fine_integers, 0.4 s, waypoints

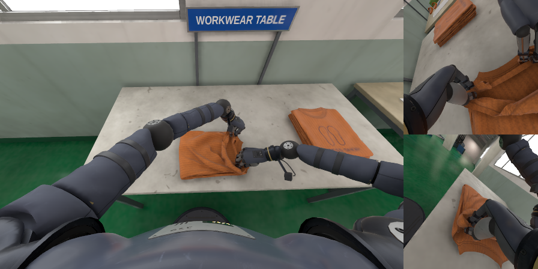R 369 -185 42, 2 31 -95, 5 95 31, 3, tips 14 34 125, 20 51 126, 4 51 127, -13 48 121, -28 49 110. L 552 -178 43, -1 9 -100, -12 99 9, 1, tips 14 -36 125, 20 -52 126, 3 -52 126, -12 -47 122, -28 -49 110. Base. Head 0 55. Camera 122 0 662, 57 0 -82, 0 -100 0
36904,-18486,4228,808,30917,4851,255,1428,3356,12535,2026,5107,12573,415,5115,12743,-1292,4753,12129,-2794,4893,10952,55207,-17813,4312,1924,-31256,-1402,125,1414,-3554,12479,2047,-5195,12602,329,-5163,12590,-1243,-4700,12175,-2787,-4876,10957,0,0,0,10,9608

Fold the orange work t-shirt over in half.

36910,-19090,3982,807,31188,3238,3347,1526,1768,12429,2086,7616,12675,405,7297,12614,-1299,7595,12274,-2840,7614,10976,55222,-18182,4091,1921,-31341,-1041,3381,1521,-1684,12466,2055,-7349,12605,444,-7558,12598,-1366,-7954,12292,-2914,-7598,10981,0,0,2,-8,9605
